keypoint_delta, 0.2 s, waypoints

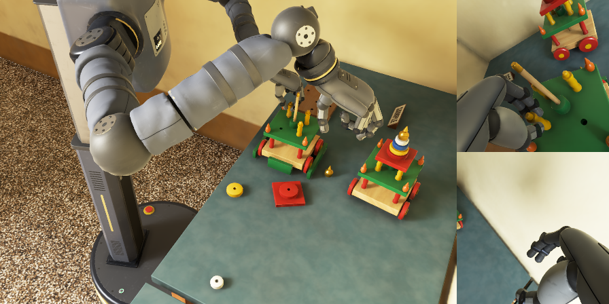R 207 566 615, 0 100 0, 99 0 -15, 48, tips 15 16 124, 23 78 125, 6 79 125, -10 40 66, -21 39 59. L 192 934 1116, 10 99 -1, -98 10 14, 5, tips 15 -37 124, 23 -57 125, 6 -57 125, -10 -43 56, -22 -42 51. Base. Camera 1101, 0 71 70, 100 0 0

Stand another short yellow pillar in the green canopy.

R500500500496499502505499500t500500500i500500500m500499500r500501500l501500500 L502505502506499499495500501t500493498i499503499m500503499r500500500l501501501 B500500500
